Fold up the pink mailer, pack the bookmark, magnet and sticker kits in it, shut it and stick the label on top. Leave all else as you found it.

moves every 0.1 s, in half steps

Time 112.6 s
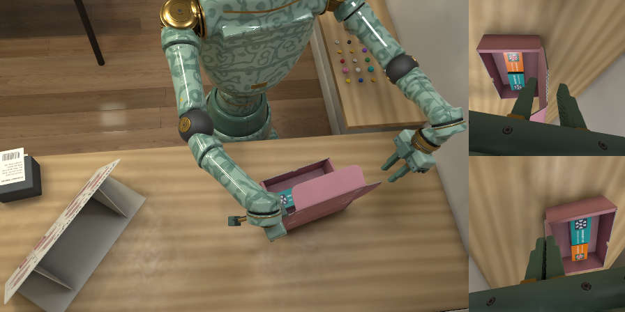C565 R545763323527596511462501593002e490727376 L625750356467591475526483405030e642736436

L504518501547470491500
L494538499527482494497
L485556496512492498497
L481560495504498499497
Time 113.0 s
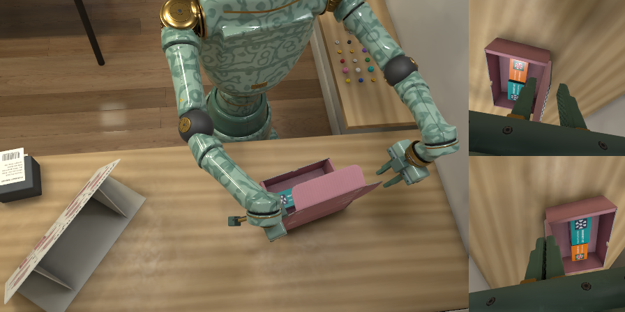C565 R545763323527596511462501593002e490727376 L624759355472596489538500407030e637730430

L488540498500500500497
L494514501498500500497
R500498502
L498498502500500500500
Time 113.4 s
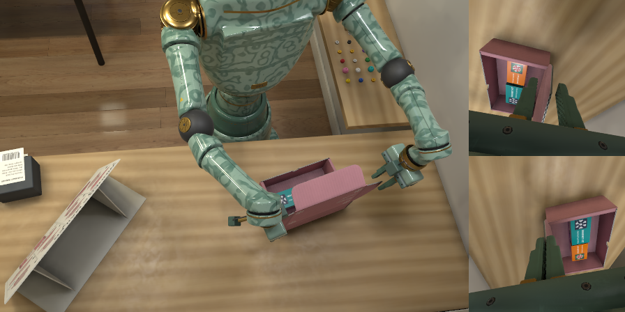C565 R545763323527596511462501593002e490726376 L622763355473596489538500407027e636733430

hold
hold
hold
L500498500500500500473
hold
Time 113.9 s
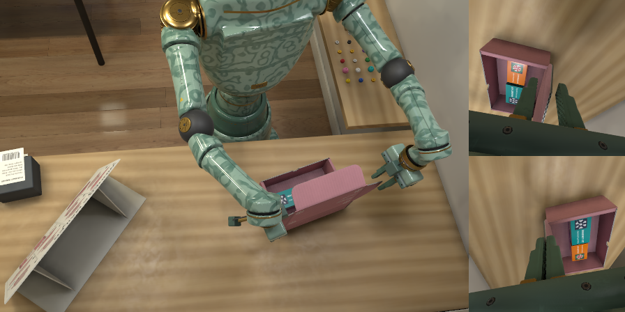C565 R545763323527596511462501593002e490726376 L622762355473596489538500407026e636733430

hold
hold
R499498508500518500500 L495500509500484500500
R495498521500548500500 L489498520500454500500e527528531
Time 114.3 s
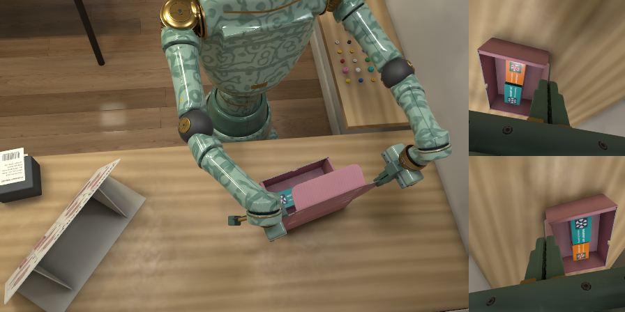C565 R545763324528596509467500594002e488728376 L622762355473596488542500409002e637734431

R495498533500568500500 L480498527500432498500
R499498538500574500500 L476498528500424500500
R505498538500576500500 L473498526502424502500
R509500535500576500500 L471498520502424502500
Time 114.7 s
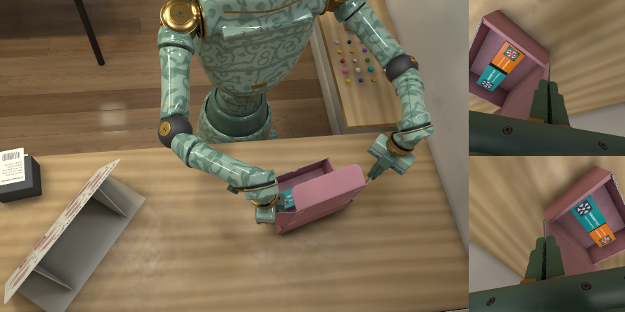C565 R544763331529595494519501598002e475735376 L618762361483595475582499443002e644738439

R513500533500576500500 L468498515502424500500
R517498532500576500500 L465498511502424500500e497490494
R521498531498574498500 L465500509498426500500
R523500531493574497500 L463502509494426499500
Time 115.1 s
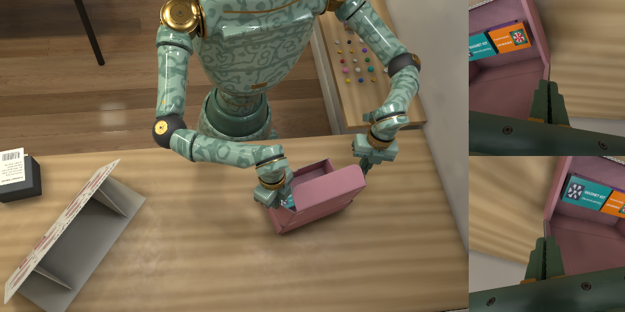C565 R548763337522595479568500573002e473734376 L611763363499595469600499495002e644737439

R519508534484570490500 L461506512484428498500
R514514538475564483500e497520505 L460514518473434496500
R506524544467550478500 L465522527463450493500
R498532543458532478500 L473530534454470490500
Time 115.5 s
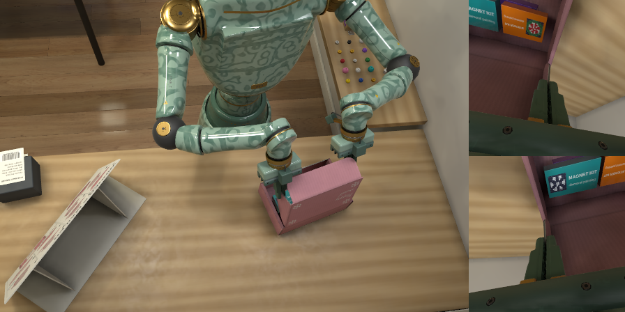C565 R551766345518587455594499535002e472737377 L603766367520587455591500541002e643738438

R493534537457516480500 L480532533454484488500
R490534530461506483500 L486532528460494487500
R489534524466502485500 L491532523466498487500
R491534520466500487500 L493532521466498487500
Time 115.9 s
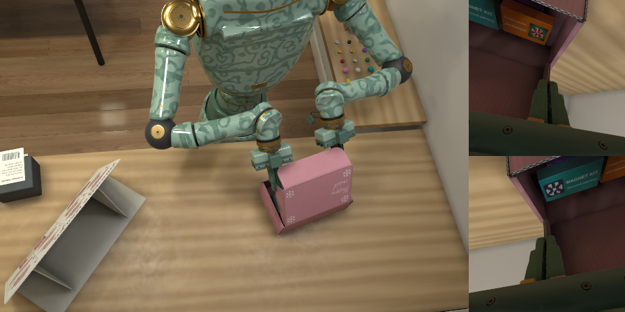C565 R550772352524570433596495529002e464748382 L600772372529570435589505545002e644748445

R490534518466500487500 L493532519466498487500
R490536518466502487500 L494532517466498487500
R494528513472502490500 L496524513472500490500
R497514507 L499512506
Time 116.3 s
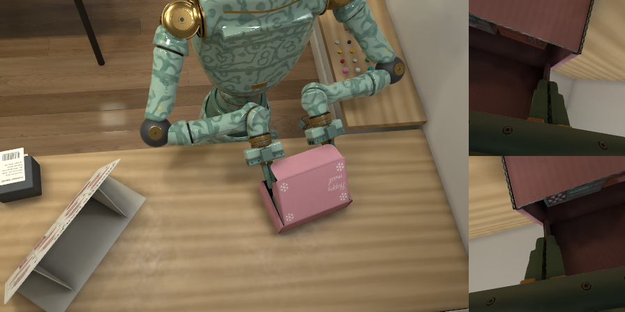C565 R548780356531547417595492531002e460756388 L598780376536547419589508544002e643756451

R498504500
L500498500
R498502498500500500500
hold
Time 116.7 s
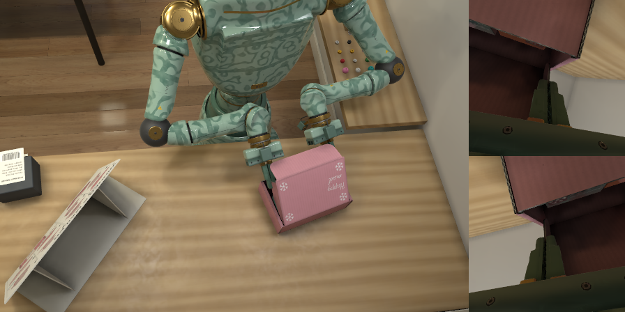C565 R548780356531546417595493531002e460756388 L598780376536546419590508544002e643756451

hold
R500500500
R498498500498500502518
R496498503497496507500
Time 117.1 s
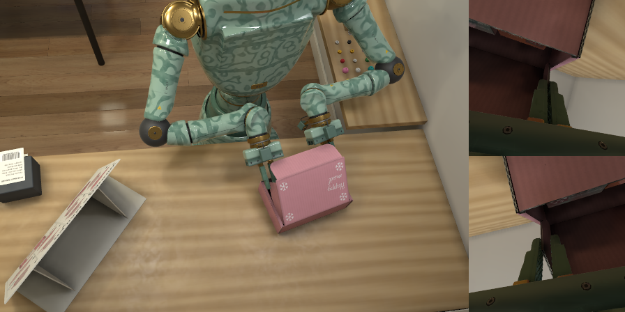C565 R547780356531545417595494532020e459756388 L598780376536546419590508544002e643756451

R490488516495494509511
R479474537497494508500e486496502
R461470538499492508500e464486503 L500500502498500498500
R437476513499490510500e434464501
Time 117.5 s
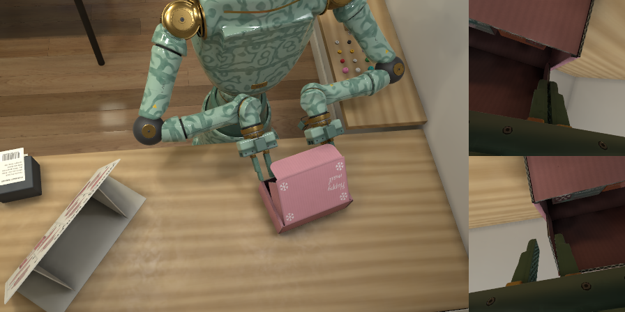C565 R541776362533546418593501538024e455755389 L598780376536546419590507544002e643756451

R430476492506492513500e425446498
R441470486520494515500e444440492
R473460496535500517500e489444477
R508452515549506517500e542448458
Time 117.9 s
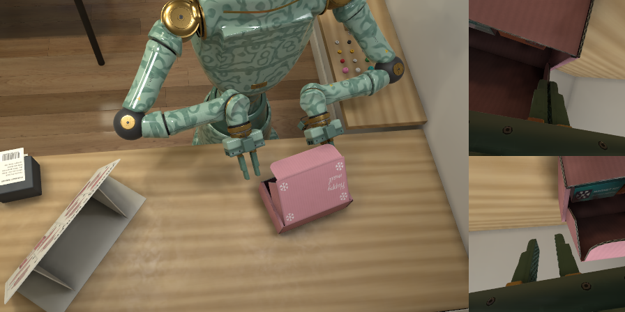C565 R532769361529563428591504541024e444743386 L598780376536546419590507544002e643756451

R534442527555508518500e579438446 L500498500
R557444532553508517500e597426444
R575448532546508514500e611422454
R592466525529506508500e615444470
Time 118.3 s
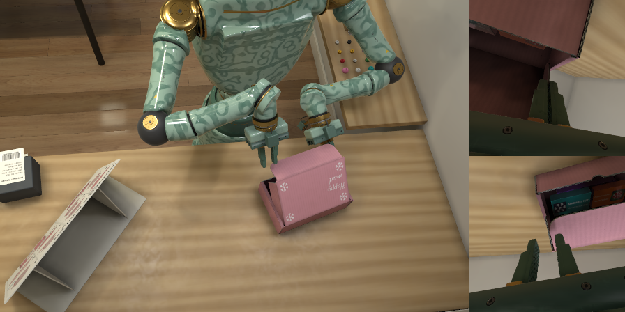C565 R545758367518587454593501537024e464729376 L598780376536546419590507544002e643756451

R603484518e613474488
R606502509500500500500e609500501
R602512504493500497500e598514510
R571530504e564530513
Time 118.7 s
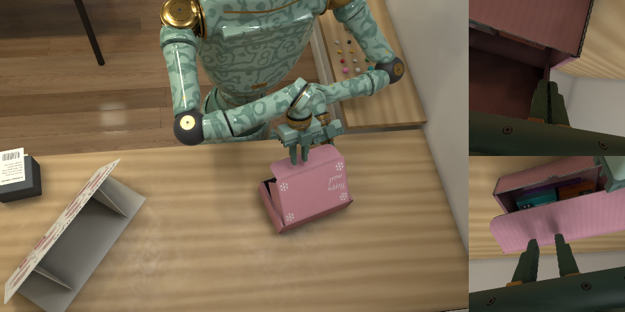C565 R566759369517587454593501536024e487726375 L598780376536546419590507544002e643756451

R535540503495500497500
R510530501
hold
R500502502
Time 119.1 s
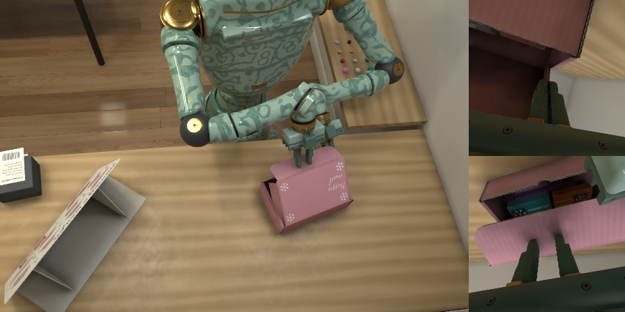C565 R569764369518587453593500536023e490731377 L598780376536546419590507544002e643756451

hold
L500498502498500500518
L504496501499504496500
L509494505503510492522
L502484526503510492500
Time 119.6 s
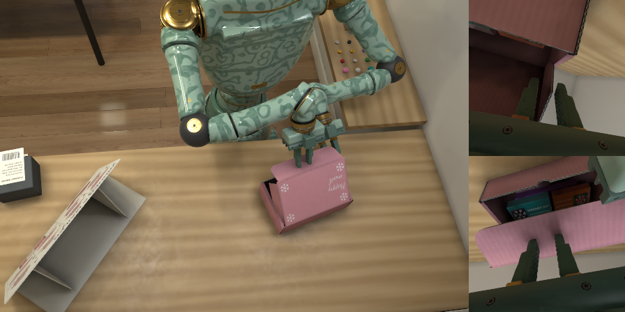C565 R569764369518587453593500536024e490731377 L599780376535545418591505542024e645755452

L495472549503508493500e515494518
L516472554505508493500
L549478548507512491509
R502506500 L570486526512518498500
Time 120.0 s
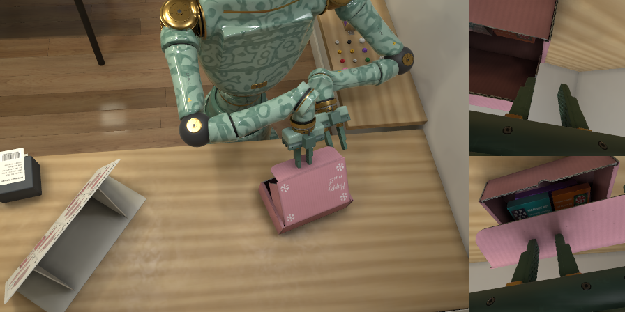C565 R569764369518587453593500536024e490731377 L601775386532546417593499536033e652750459

R502512500500498500500 L575490502518524510519
R502514500 L559490473521532523500
R500514498 L540488454525540535500e540426567
R500512498 L527486446524542541520e520454542
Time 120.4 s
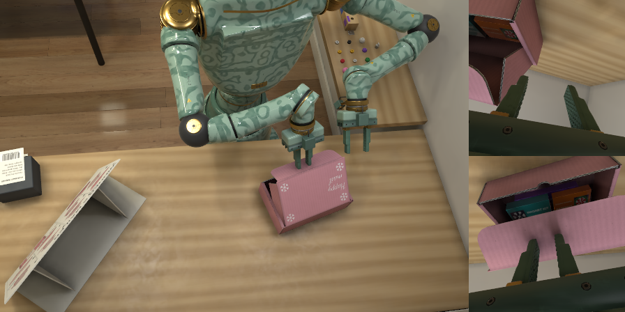C565 R569767369519586453593499537023e490733377 L615773383505562421599508513052e665731475

L517486447520538540500e509460509
L511488448519532536500
R500504498 L509490448519530534522
L502496445519532534500e486506447
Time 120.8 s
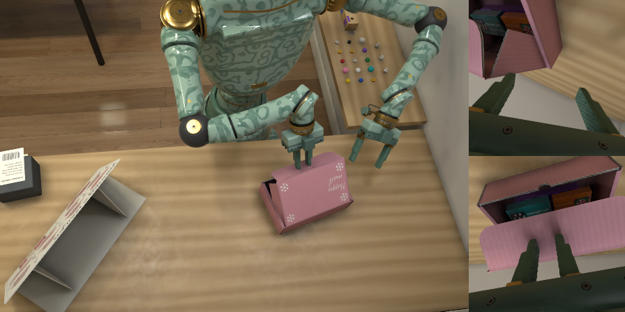C565 R569767369519586453593499537024e490734378 L618771372469569435594534492094e666724473

L494502440519534536500e472540429
L483508438519536538514e457554413
L473512437517534536500
L465518436517530534500
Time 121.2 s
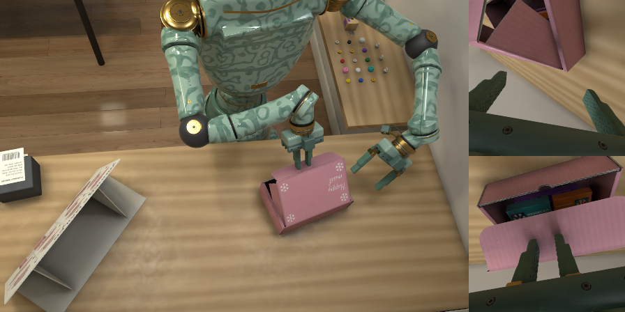C565 R569767369519587454593500537023e490734377 L616772359437564456577559476108e657733455

L451524442514524526500
L436532450508514517500e418532419
L426538460505506507500e429530443
L421542467
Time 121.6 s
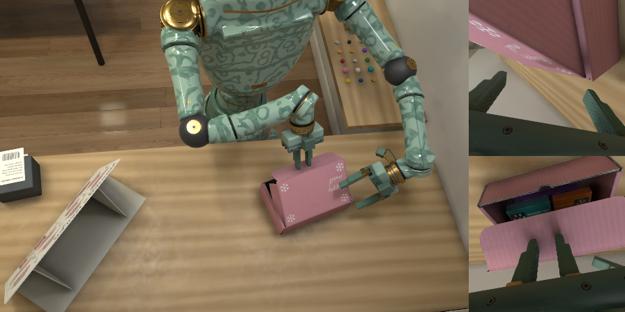C565 R569767369519587454593500537024e490734378 L603778348423557470564571471108e640739436

L428540474
L441532486
L463522497
L484510500
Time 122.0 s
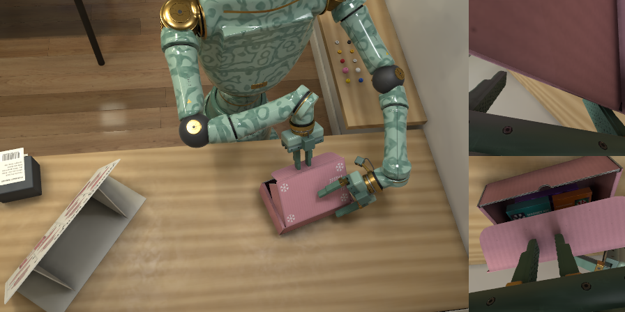C565 R569768369519587454593499537024e490734378 L590785344424557470564571471108e633743432

hold
hold
hold
R499520504 L502500502496504499495
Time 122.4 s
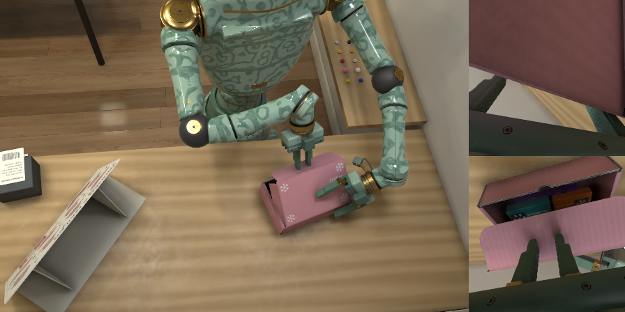C565 R569768369519586453593499537024e490734378 L590785344424557469565571471108e633744432

R497538508 L504502501492506497492
R497550507 L503504504489508495500
R498552502500500502500 L501504506487510496496
R500552498 L501506506487512494500
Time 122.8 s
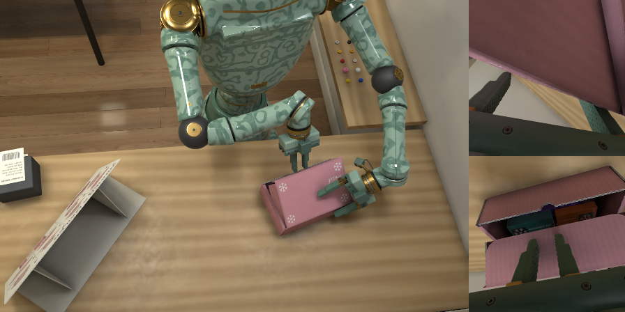C565 R569778371518587454593500537024e489739379 L591786344424557469564566461097e633744433

R500548498 L501508508485512492495
R498546502 L502512512479516491500
R497540507 L502514514474520489500
R497524507 L501512510482516490500
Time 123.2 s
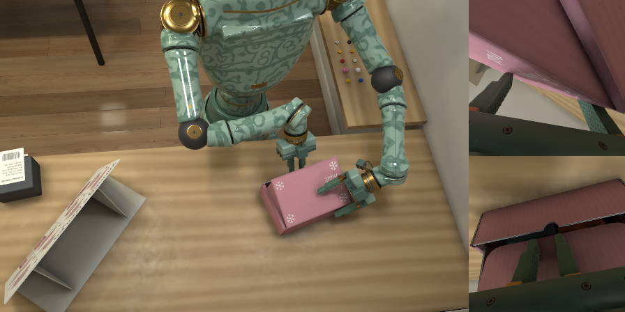C565 R569786371518587454593500537024e488745381 L591787346423556469563556447092e634746435

R498510502 L501508506
hold
hold
R488484518 L505508503491506495496
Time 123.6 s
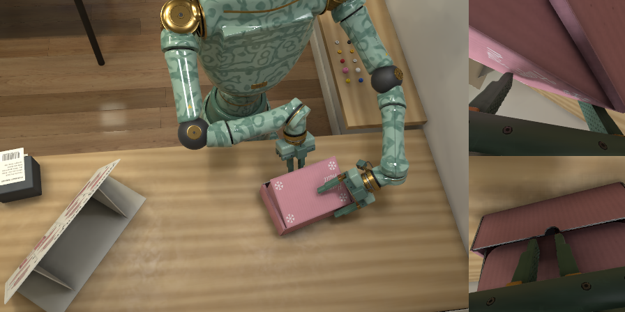C565 R568787372518587454593500537024e488746382 L591787346424557469562553443091e634746435

R473470536 L507512503483512492492
R460464534 L507514505479516491500
R454466521500498500500 L503518508478516489497
R461472508 L503522508480516489500
